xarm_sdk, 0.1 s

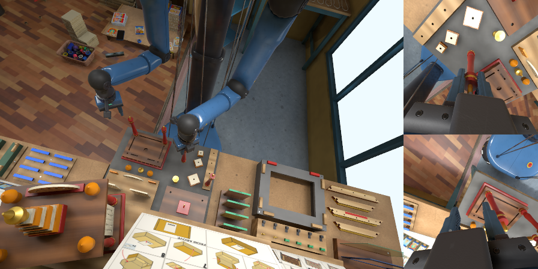R 341 -329 999, 0 -1 -100, -58 81 -1, 43. L 423 20 995, 0 1 -100, 63 -77 -1, 23. Base. Camera 764 65 1822, -47 1 -89, -22 97 13
right.set_servo_cartesian([340.7, -329.5, 999.3, -179.6, -0.4, -144.4])
right.set_gripper_position(388)
left.set_servo_cartesian([423.4, 20.3, 994.8, -179.7, -0.1, 39.3])
left.set_gripper_position(206)
base.move(0.0, 0.0, 0.0)

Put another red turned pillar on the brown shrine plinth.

right.set_servo_cartesian([340.7, -329.5, 999.3, -179.6, -0.3, -144.4])
left.set_servo_cartesian([437.0, -27.2, 995.9, -179.9, -0.1, 47.6])
left.set_gripper_position(0)
base.move(-0.2, 0.2, 0.0)
